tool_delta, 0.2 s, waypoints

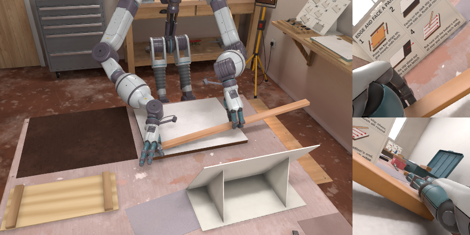R -91 947 1000, -2 88 -48, -17 -47 -86, 37, tips 77 126 91, 37 177 119, 6 189 125. L 281 815 1129, 17 99 1, -28 3 96, 28, tips 22 -33 153, 30 -81 154, 6 -82 154. Base. Camera 1678, 1 57 82, 100 -2 0

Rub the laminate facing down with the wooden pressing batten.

R494498509499499500498t496502501i500500500m500499501 L504499499500500500485t502473491i499517495m500511496 B500500500
